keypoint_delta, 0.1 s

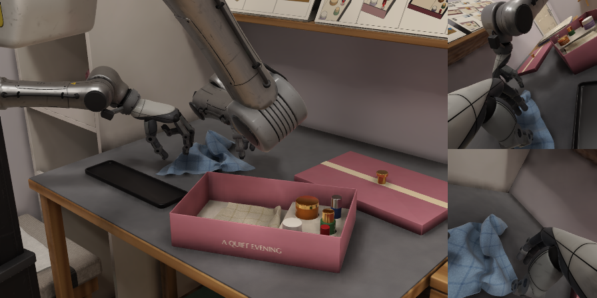R 36 546 1370, 1 100 3, 38 -3 93, 37, tips 14 23 134, 26 76 136, 7 77 135, -11 44 72. L -136 538 1347, 25 97 6, -97 26 -3, 36, tips 14 -24 134, 25 -77 136, 7 -77 135, -11 -44 72. Base. Camera 595, -1 37 93, 100 3 0

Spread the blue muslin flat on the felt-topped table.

R498500501501500502497502492t500503499i500498499m500499499r500500499 L504499506495498500485506483t500497500i500502499m500502499r500500499 B500500500
